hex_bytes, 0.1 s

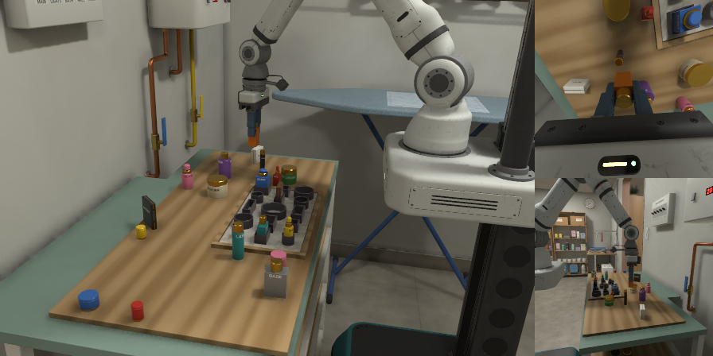R -30 391 1361, 0 100 1, -38 0 -92, 24. Base. Camera 544, 1 37 93, 100 -2 0

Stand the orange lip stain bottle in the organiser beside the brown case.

8E78C87F67FB80179ECDA800800800
